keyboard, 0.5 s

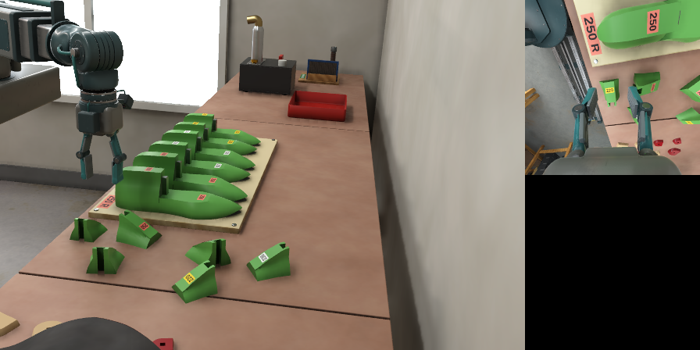R -281 385 1047, 0 100 1, 96 0 -26, 50. Camera 493, 2 33 94, 100 -5 0

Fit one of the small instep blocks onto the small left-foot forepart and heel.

> a13 f31 s35 q4
